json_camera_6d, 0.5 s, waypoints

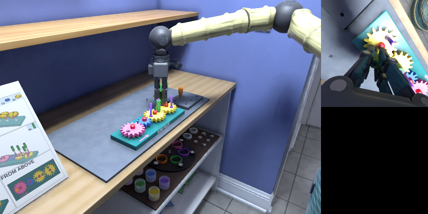R 2 -47 969, 0 89 45, -3 45 -89, 11. Base. Camera 491, 0 -89 -45
{"arm": {"position": [0.002, -0.047, 0.969], "rotation": [1.000, 0.013, -0.027, -0.030, 0.450, -0.893], "gripper": 0.011}, "base": [0.000, 0.000, 0.000]}

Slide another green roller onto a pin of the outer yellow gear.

{"arm": {"position": [0.002, -0.038, 0.974], "rotation": [1.000, 0.014, -0.027, -0.030, 0.449, -0.893], "gripper": 0.000}, "base": [0.000, 0.000, 0.000]}
